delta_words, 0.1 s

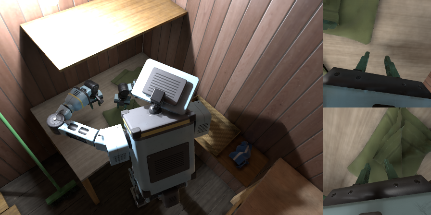R -148 1374 959, -9 100 -1, 99 9 -7, 41. L -323 1315 916, 0 100 -1, -82 0 -57, 43. Base. Camera 1446, 9 81 58, 99 -11 0

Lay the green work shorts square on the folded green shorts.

R left 2 tipaway 0 L left 1 near 1 tipaway 0 B500500500
